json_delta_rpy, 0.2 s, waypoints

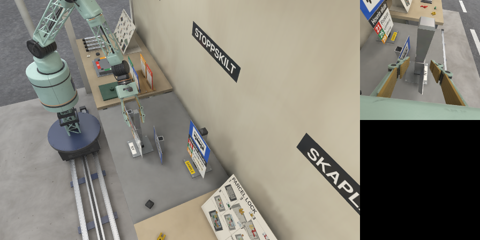R 462 -742 232, 1 -65 -76, -100 -1 0, 76. Base. Camera 258 -1764 1379, 30 60 -74, 91 -41 4

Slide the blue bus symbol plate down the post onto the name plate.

{"arm": {"position": {"x": 11.4, "y": 31.0, "z": 24.7}, "rotation": {"roll": 0.0, "pitch": 0.0, "yaw": -3.2}}, "base": {"forward": -0.1, "left": -0.1, "turn_left": 0.0}}
